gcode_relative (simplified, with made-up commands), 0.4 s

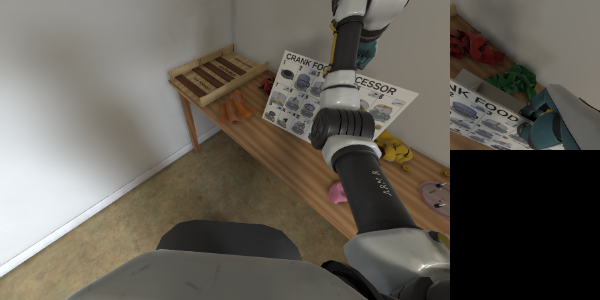R 627 -344 347, -18 16 -97, 72 -65 -24, 0, tips 13 38 124, 23 49 125, 3 51 124, -10 43 55, -22 42 50. Base. Head 4 56. Camera 65 1 687, 56 4 -83, 7 -100 0

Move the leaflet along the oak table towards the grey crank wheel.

G91 G1 X-2.7 Y59.2 Z-15.0 A-0.2 B-0.1 C-1.7 S0.0
